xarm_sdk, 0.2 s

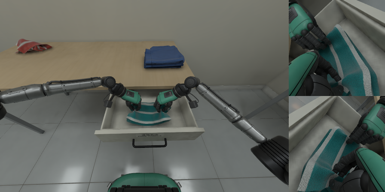R 493 -100 729, -1 2 -100, 0 100 2, 6, tips 17 40 123, 21 61 126, 4 60 126, -13 55 123, -28 55 109. L 499 54 726, 0 -1 -100, 0 100 -1, 0, tips 13 -37 123, 16 -58 125, 6 -45 63, -10 -43 56, -22 -42 51. Base. Head 0 35. Camera 189 0 1196, 66 0 -75, 0 -100 0
right.set_servo_cartesian([493.0, -100.1, 728.6, 179.0, -0.3, -180.0])
right.set_gripper_position(53)
right.move_thumb(16.8, 39.7, 123.1)
right.move_index(21.4, 61.2, 126.2)
right.move_middle(3.8, 60.3, 125.8)
right.move_ring(-12.9, 54.8, 122.7)
right.move_little(-27.9, 55.3, 109.3)
left.set_servo_cartesian([499.1, 53.6, 726.0, -179.2, 0.1, 179.9])
left.set_gripper_position(0)
left.move_thumb(13.0, -37.2, 123.2)
left.move_index(15.9, -58.1, 124.5)
left.move_middle(6.4, -44.7, 62.6)
left.move_ring(-10.0, -43.0, 55.9)
left.move_little(-21.8, -41.9, 50.8)
base.move(0.0, 0.0, 0.0)
head.move(0.0, 35.1)

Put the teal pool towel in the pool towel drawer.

right.set_servo_cartesian([492.7, -100.1, 711.7, 178.9, -0.2, -180.0])
right.set_gripper_position(0)
right.move_thumb(18.3, 63.1, 112.7)
right.move_index(20.3, 43.7, 119.8)
right.move_middle(3.9, 51.5, 121.7)
right.move_ring(-12.6, 52.9, 122.1)
right.move_little(-28.0, 55.2, 109.3)
left.set_servo_cartesian([499.7, 53.6, 709.4, -179.2, 0.2, 180.0])
left.move_thumb(17.8, -62.1, 112.2)
left.move_index(20.9, -33.4, 112.8)
left.move_middle(6.4, -44.5, 63.4)
left.move_ring(-10.2, -43.3, 55.8)
left.move_little(-21.3, -41.5, 51.4)
base.move(0.0, 0.2, 0.0)
